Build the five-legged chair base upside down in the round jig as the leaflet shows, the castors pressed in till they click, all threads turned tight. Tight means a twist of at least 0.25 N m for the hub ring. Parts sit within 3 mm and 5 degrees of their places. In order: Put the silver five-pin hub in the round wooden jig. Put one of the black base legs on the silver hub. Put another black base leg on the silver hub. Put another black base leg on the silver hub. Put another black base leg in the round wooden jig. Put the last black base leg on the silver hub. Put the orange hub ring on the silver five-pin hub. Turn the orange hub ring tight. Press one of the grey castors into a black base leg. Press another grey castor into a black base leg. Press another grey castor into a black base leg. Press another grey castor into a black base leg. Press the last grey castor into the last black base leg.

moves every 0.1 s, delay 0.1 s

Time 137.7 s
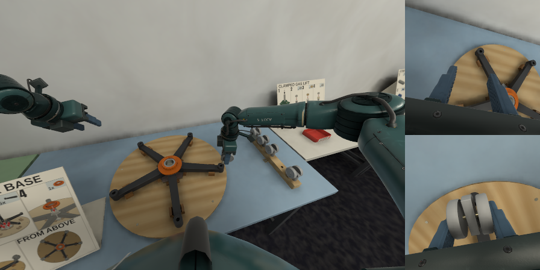C539 R525621350500600499498499400047e583539310 L400572348498579561596485523049e367539249

R500501500
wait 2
R500501500
R499503499500500499500
R498505499
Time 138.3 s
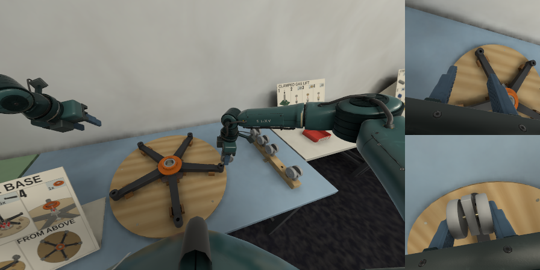C539 R525622350500600499498499400047e582540310 L400571348498579561596485523049e367539249

R497505499500500498500
R498505499
R499505499
R500505500
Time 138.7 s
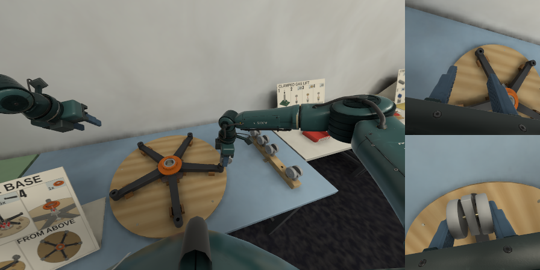C539 R524624349502600499498499400047e581541311 L400572348498579561596485523049e367539249

R500505500
R500505500
R500506500
R500506500
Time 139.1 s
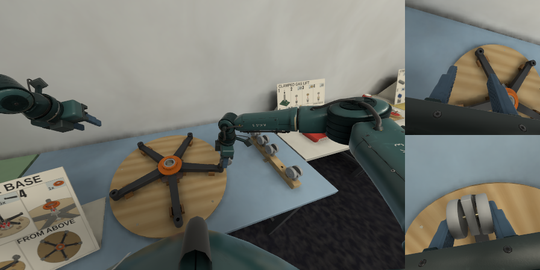C539 R524627349502600499498499400047e580542311 L400572348498579561596485523049e367539249

R500505500
R500505500
R500505500
R500505500
